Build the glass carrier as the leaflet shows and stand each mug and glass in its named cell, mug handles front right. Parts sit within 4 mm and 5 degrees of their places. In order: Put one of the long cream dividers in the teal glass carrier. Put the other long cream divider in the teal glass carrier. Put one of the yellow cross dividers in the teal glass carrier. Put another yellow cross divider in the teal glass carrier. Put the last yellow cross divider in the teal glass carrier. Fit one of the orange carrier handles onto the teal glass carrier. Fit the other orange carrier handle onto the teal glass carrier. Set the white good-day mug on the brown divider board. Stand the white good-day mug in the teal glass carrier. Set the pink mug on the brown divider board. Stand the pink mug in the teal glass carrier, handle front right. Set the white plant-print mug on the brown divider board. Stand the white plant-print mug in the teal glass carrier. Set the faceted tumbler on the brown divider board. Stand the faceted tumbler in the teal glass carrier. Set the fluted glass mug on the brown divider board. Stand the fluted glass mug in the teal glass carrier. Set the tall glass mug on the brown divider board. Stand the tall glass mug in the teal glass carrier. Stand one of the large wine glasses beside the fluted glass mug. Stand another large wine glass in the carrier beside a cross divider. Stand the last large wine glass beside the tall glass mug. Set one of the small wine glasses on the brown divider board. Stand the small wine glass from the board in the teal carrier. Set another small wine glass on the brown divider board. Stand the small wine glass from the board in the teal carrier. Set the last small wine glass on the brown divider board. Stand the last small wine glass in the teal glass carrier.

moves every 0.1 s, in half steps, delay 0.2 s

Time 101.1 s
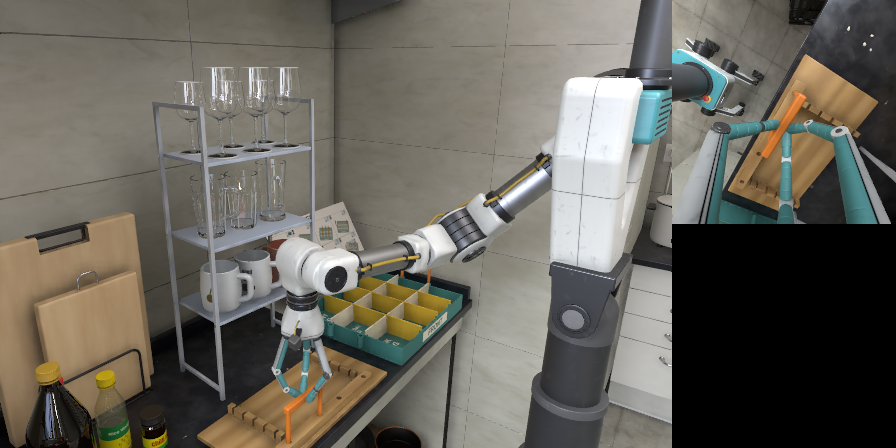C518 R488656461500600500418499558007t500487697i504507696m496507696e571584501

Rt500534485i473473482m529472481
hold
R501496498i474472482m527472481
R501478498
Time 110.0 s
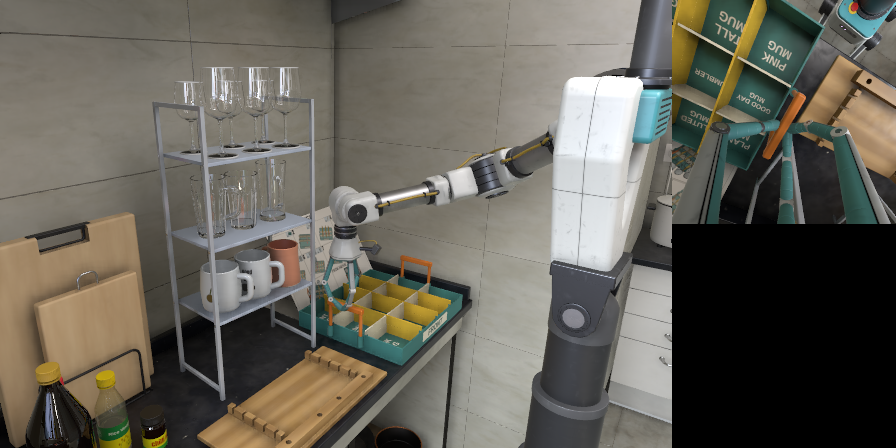C518 R508654552500600499440499420007t500487697i504507696m497508696e599563553

R503524497
R505526497
R504528499
hold
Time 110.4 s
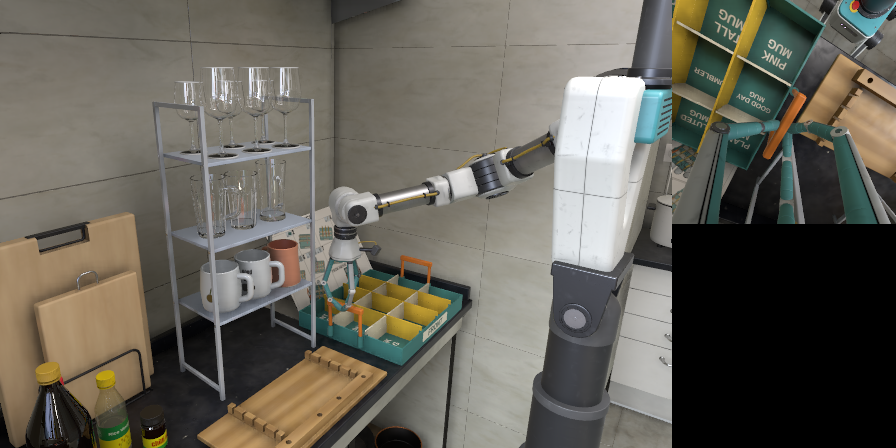C518 R508654552499600500440499420006t500487696i504507696m497507696e598563553

hold
R503522497
R503514497
R503506497
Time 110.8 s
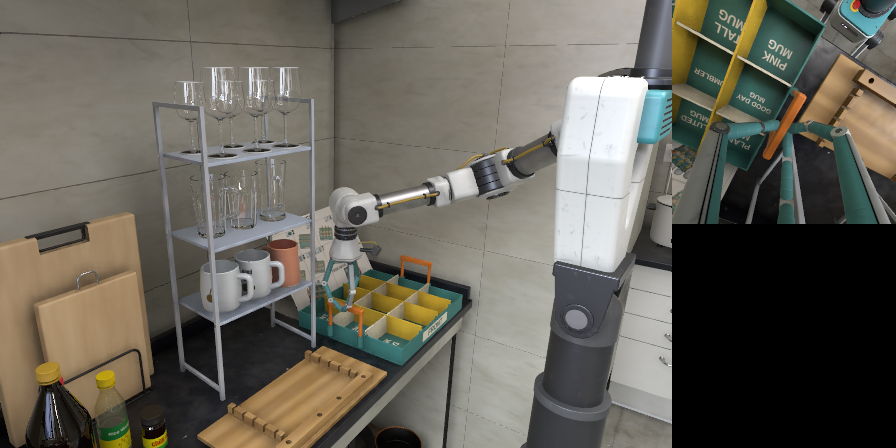C518 R508655552499600500440499420006t500487696i504507696m497507696e598563553

R503498497
R503492497
hold
R501494498
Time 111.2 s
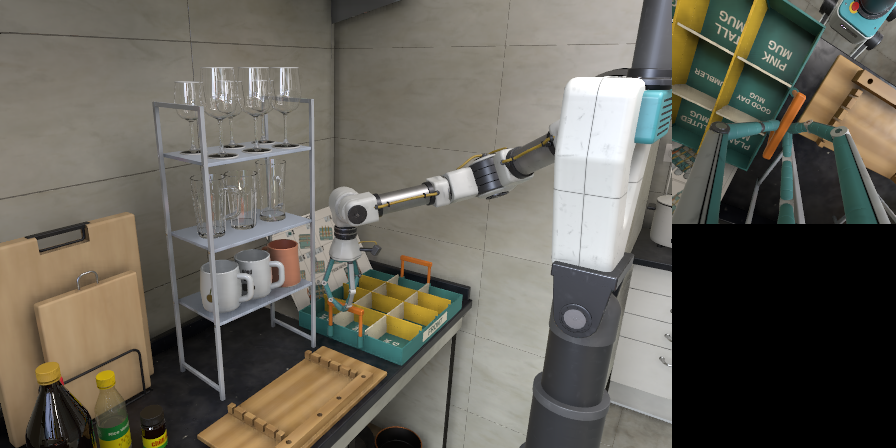C518 R508654552500600499440499420007t500487697i504507696m497508696e599563553

hold
hold
Rt500517494i482487491m517487491
Rt500501500i499500500m500500501
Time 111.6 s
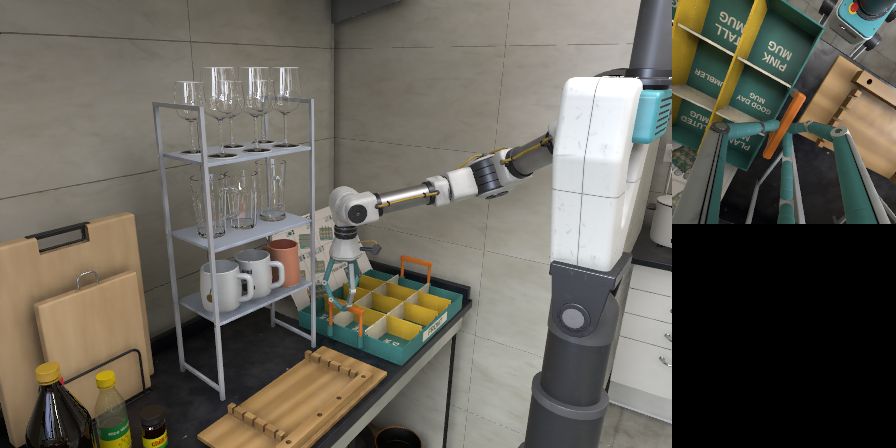C518 R509654552500600499440499420007t500487697i504507696m497508696e599563553

Rt500499500i501500500m499500500
Rt500499500i501500500m499500500
Rt500499499i501500499m499500499
Rt500498499i502500499m498500499
Rt500491501i510503501m488504501
Rt500491502i514503502m483504502
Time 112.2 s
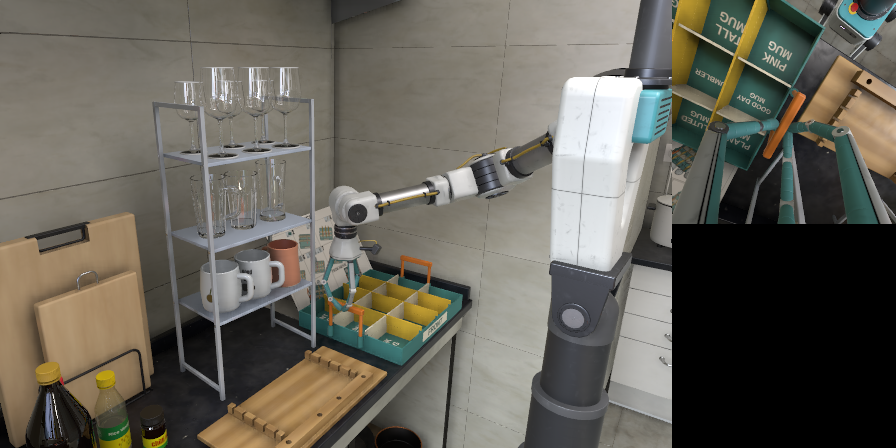C518 R508654552500600499440499420013t500484697i507510697m495510697e599563553

Rt500494502i512503502m486502502
Rt500499501i506501501m494500501
R501488496t500501501i502500501m500499501
R501468496
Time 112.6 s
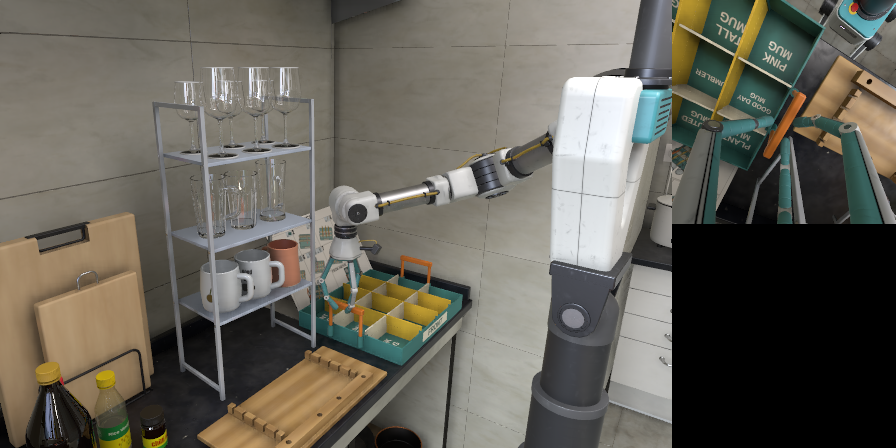C518 R509654552500600499440499420036t500475699i520513698m479513699e599563553

R502442491500504502500t500492501i507504501m494504501e513476520
R503422479500512508500t500486500i511506500m488507500
R508424463499522513500t500483500i515508500m484509500
R510442448500532518500t500483500i515509500m484509500
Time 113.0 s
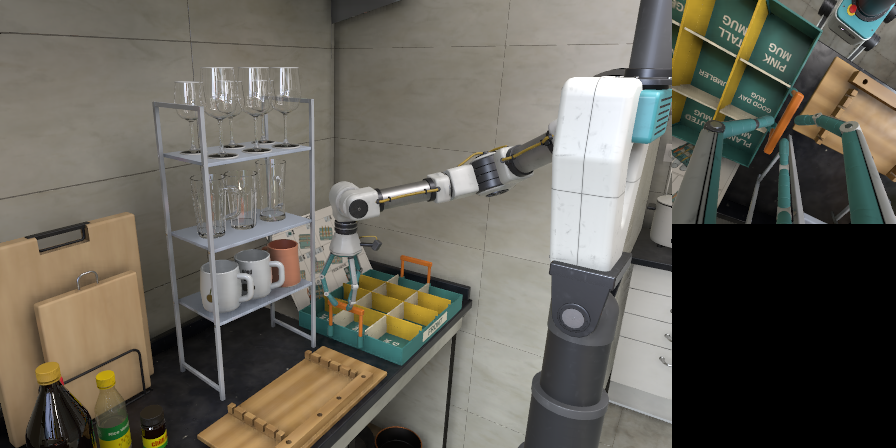C518 R509646551498600499438498421050t500468700i527516700m473516700e601560556

R507462443501538520500t500483500i515509500m485508500
R499472443500540525500t500483500i515509500m485508500
R488474449500540525500i511506500m489506500
R483476455500540525500t500494500
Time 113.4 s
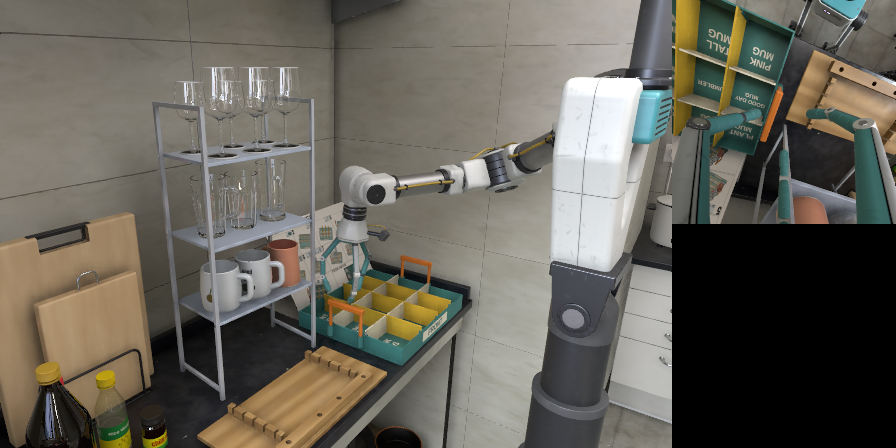C518 R509638544488599501426491434090t500448700i544526700m456526700e609562558

R478476460500540525500
R476476460500540525500
R476478460502540524500
R476478460502540524500
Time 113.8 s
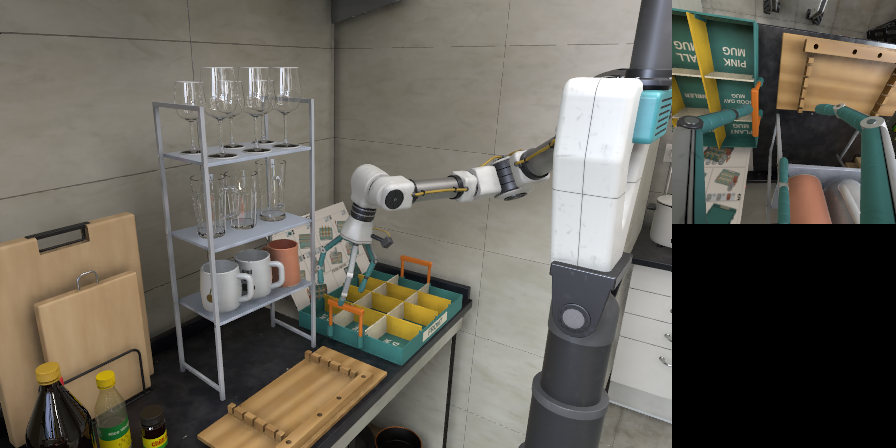C518 R505634537473596506414479454108t500439700i552530700m447530700e613567556

R476476460502540524500
R476476458500540525500
R476478460502540524500
R474478459502540524500
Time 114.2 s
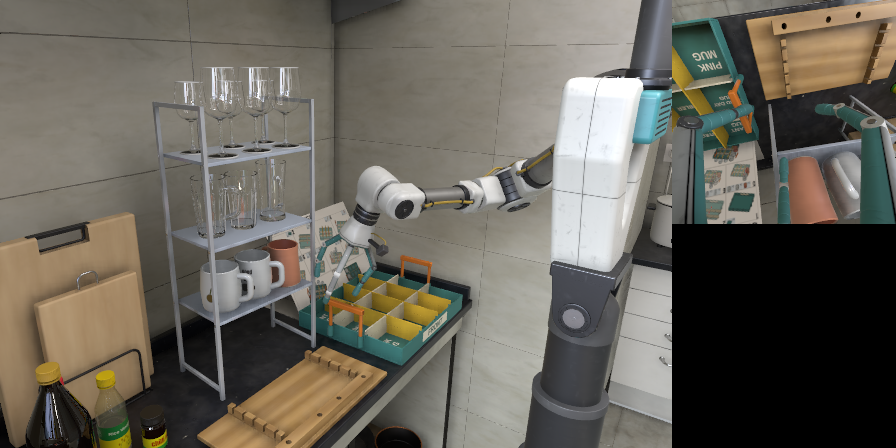C518 R500629531462591514409466476108t500439700i552530700m447530700e612573551

R474478459502540524500
R474478459502542526500e477536456
R476478458502542526500
R473478457502540524500
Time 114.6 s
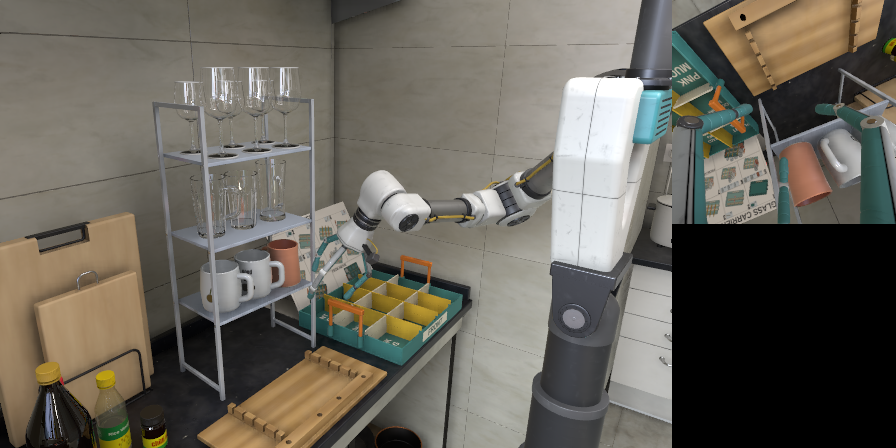C518 R495625525454585525412453498108t500439700i552530700m447530700e609581543

R473476457502540524500
R473476457502540524500
R474478459502540524500
R472478459502540526500
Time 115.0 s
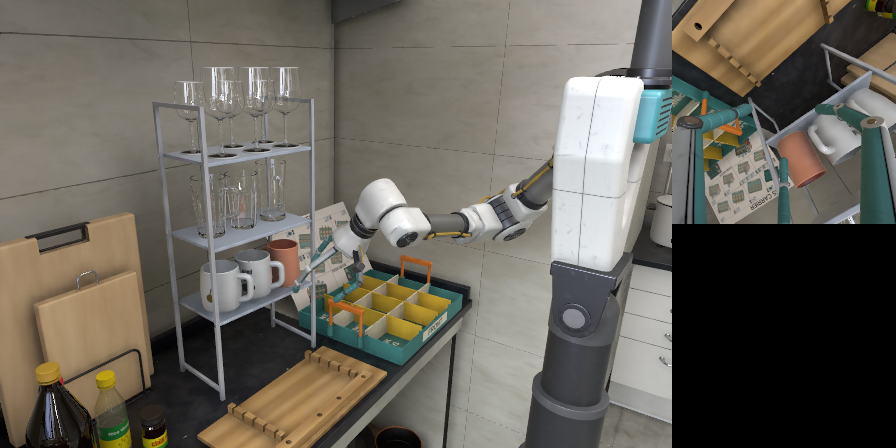C518 R489621518449577539424439521108t500439700i552530700m447530700e602587533

R468478462502542526500
R465478465502542524500e447514432
R456478471502540524500e441506434
R448478479502540524500e438498437
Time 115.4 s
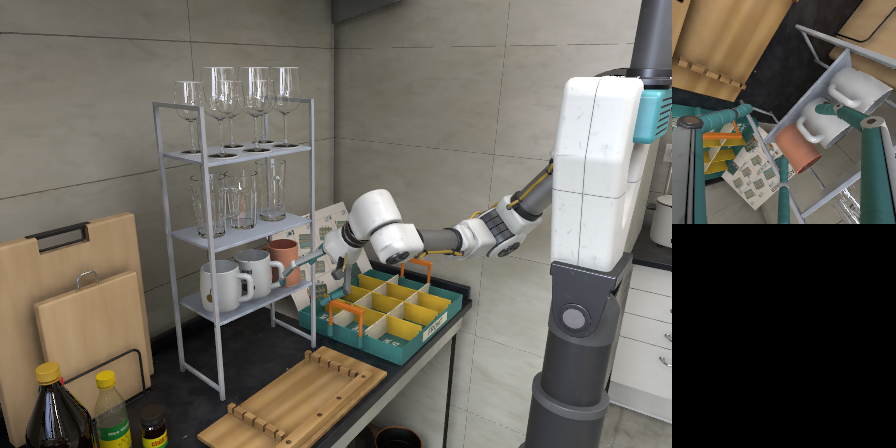C518 R484616513450569552442428538108t500439700i552530700m447530700e594591520

R447478486501536522500
R456482490502528518500
R470488495501518512500
R485492497
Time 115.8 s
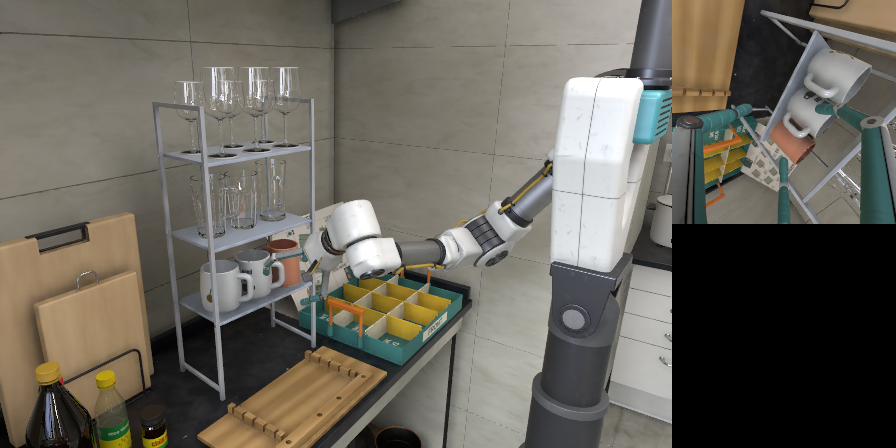C518 R476613511454563563460422548108t500439700i552530700m447530700e583591509

hold
hold
hold
hold
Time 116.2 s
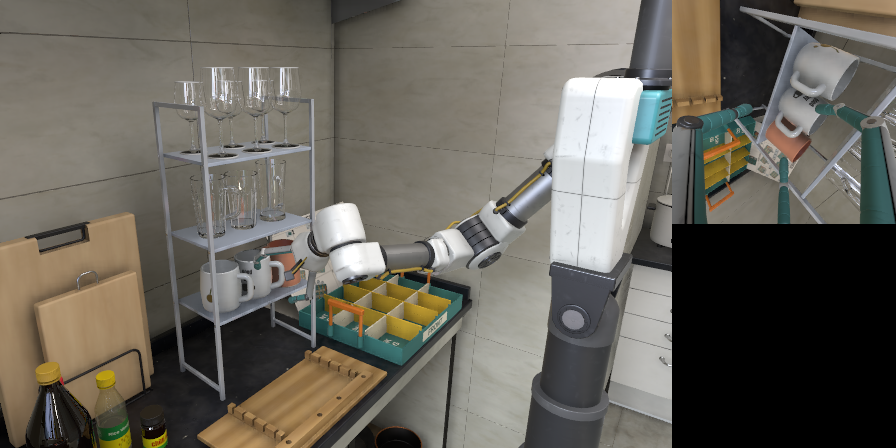C518 R473612511455561565465421550108t500439700i552530700m447530700e581590508

R487504507
R474510519
R458514530
R453518536502498500500
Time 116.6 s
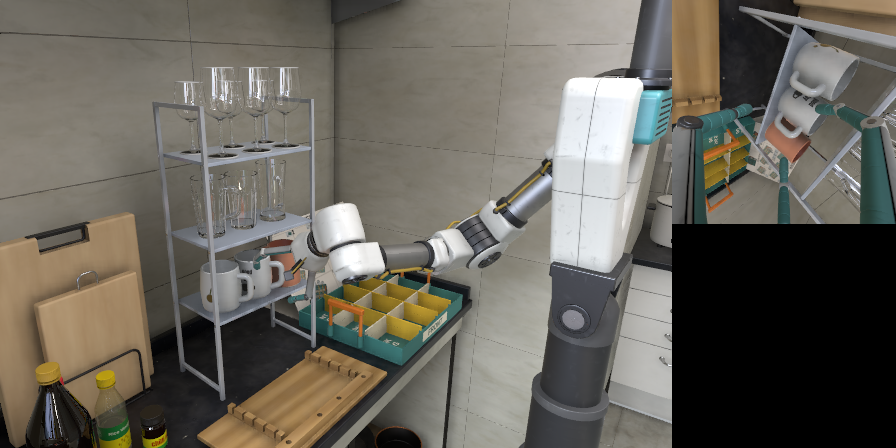C518 R472613512455561565465421550108t500439700i552530700m447530700e581590508

R451518538e480478513
R455516535
R464512529500498502500
R472508521
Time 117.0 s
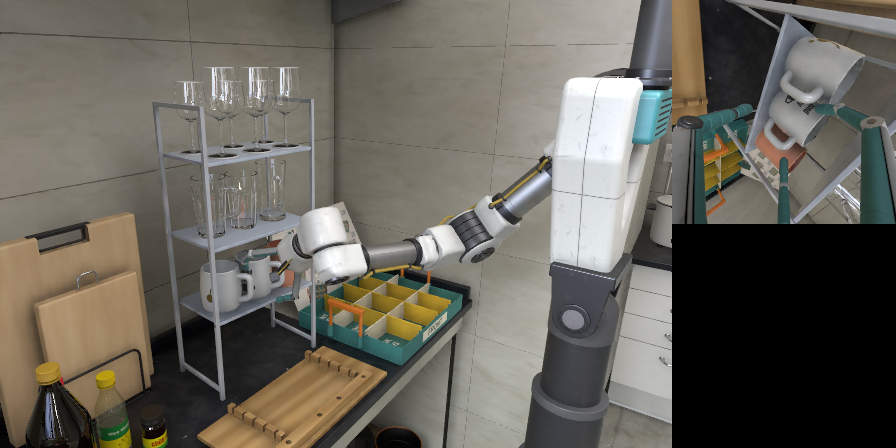C518 R462616520455560566465420549108t500439700i552530700m447530700e577586509

R479504515
R481502515
R481504515i502501500
R481504515
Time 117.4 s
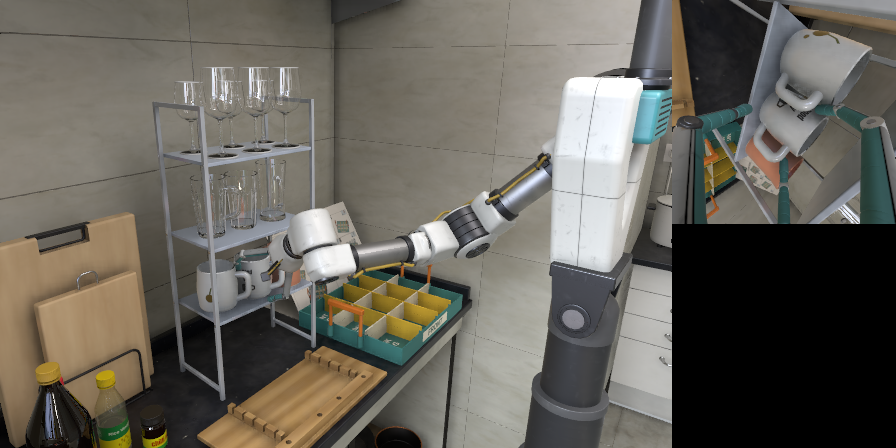C518 R458618524454560565465420549108t500439700i551530700m447530700e575585509

R481502515
R483502514i502500500
hold
Ri502500500
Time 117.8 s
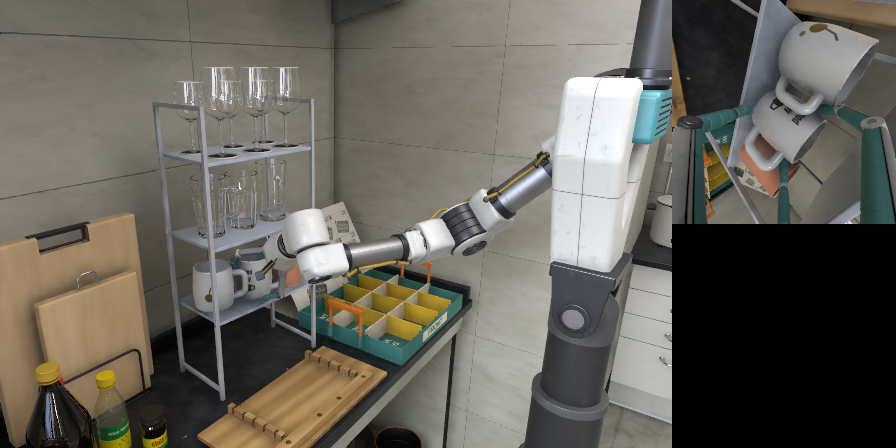C518 R455618526454560565465420549108t500439700i552531700m447530700e573583509

hold
Ri502500500
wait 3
R500500498i502499500m498501499
hold
hold
R500500498
Ri501499499
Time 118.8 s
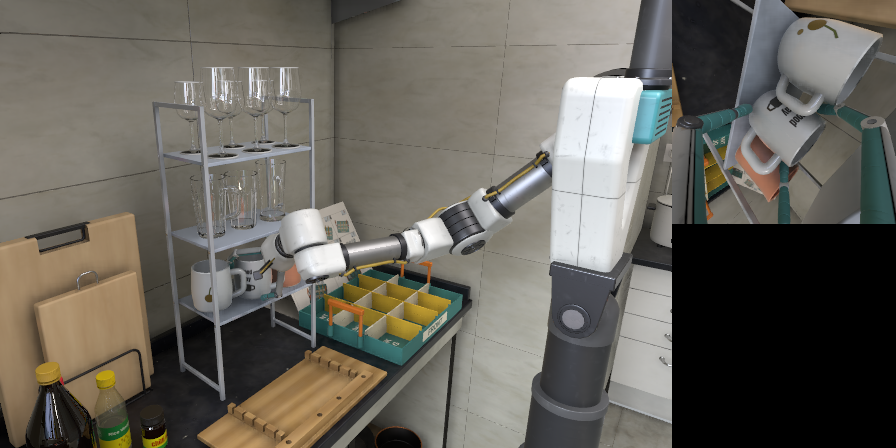C518 R455619527454560565465420549108t500439700i553531699m448530699e573583509

hold
Rm497501500
R500498498t500504500i496497501m505497501
Ri495497501
Rt500504500
Rt500505500i496498500m504497500
Ri500501500m499500500
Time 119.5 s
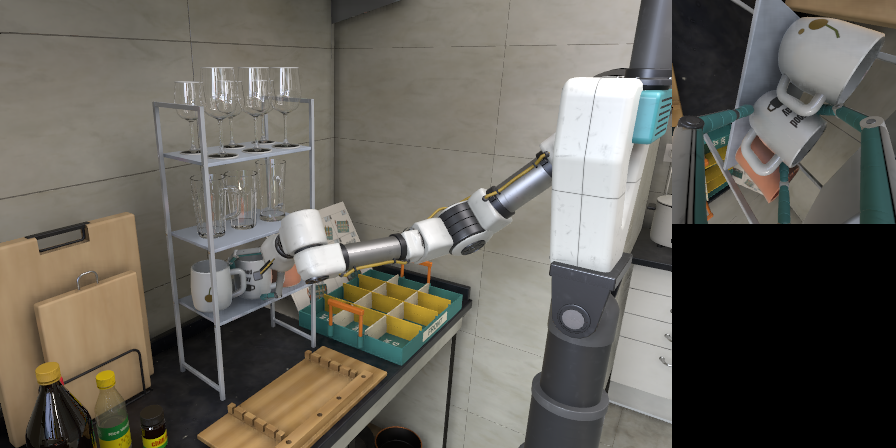C518 R454619527454560565465420549099t500444700i549528700m452528700e573583509

Rt500501500i499500500m501500500
Rt500510499i485492499m515492499
Rt500521498i470483496m530484496
Rt500529495i461478492m539478492
Rt500527496m538480492
R500500498500500500500t500523497i460480492m539481492
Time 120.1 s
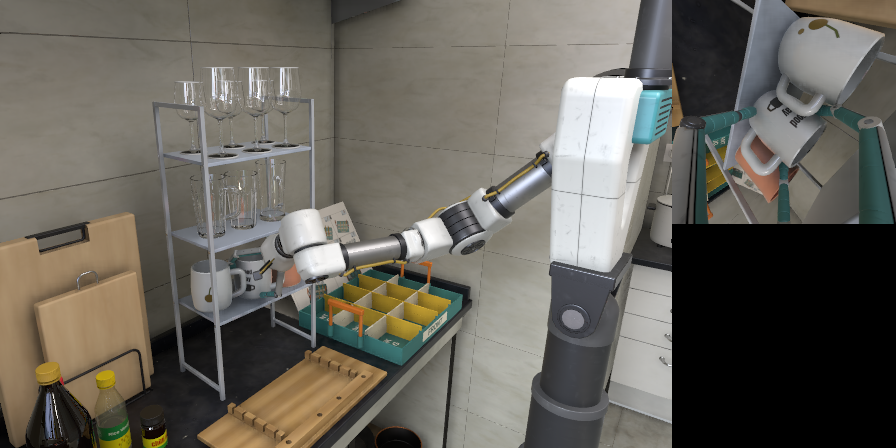C518 R454619527454560565465420549093t500449699i548526700m453526700e573583509

Rt500521498m539482492
Ri459480492
Rt500520498m540483492
hold
hold
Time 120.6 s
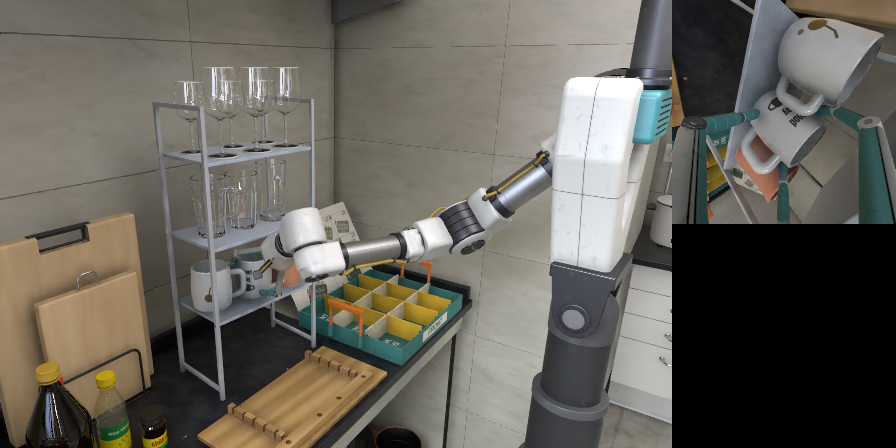C518 R454619527454561565465421549090t500453698i548526700m454525700e573583509

R510494491i459482492m541484492
R519488485
R532486478e517510510
R541488474t500515498i459484492m542486491
R548488466t500511499i459485493m544489491
R552486459i458487492m544491490
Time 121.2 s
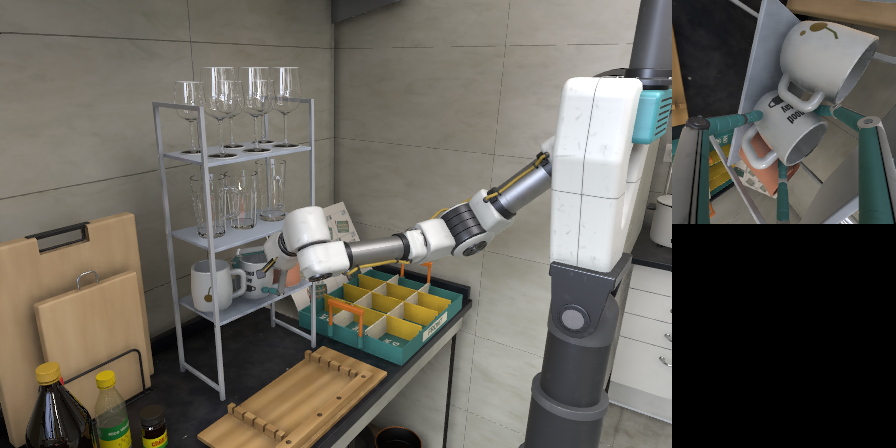C518 R458617525454561565465420549084t500460698i548526699m455522700e576585510

R561484446t500510499m543492491
R570484438t500510499i458488492m542493491e531526493
R576484431t500509499m542494492e533528490
R578486430t500508499i457489492e532526488
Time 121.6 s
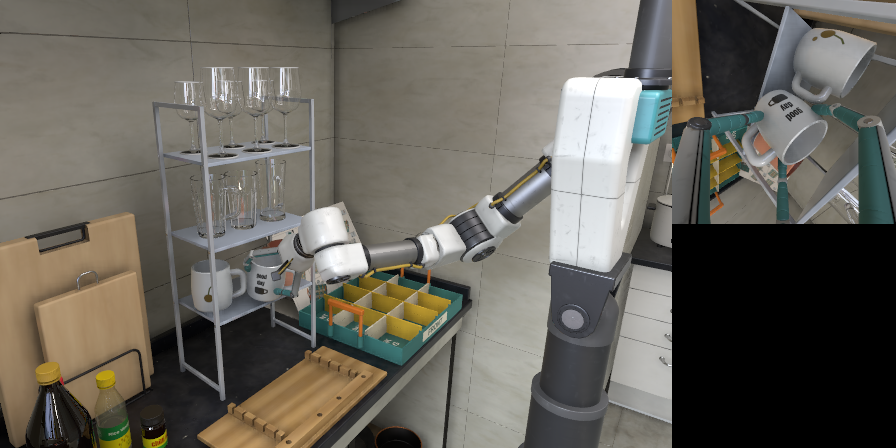C518 R468616517454561565465420549084t500459698i549525699m455523700e582590510

R578496430500500498500t500507499m542494491e535528482
R573512435497500497500m542495491e537528481
R558546449494498493500t500506499i456490492e540528485
R541582466489494490500m542496491e541526490
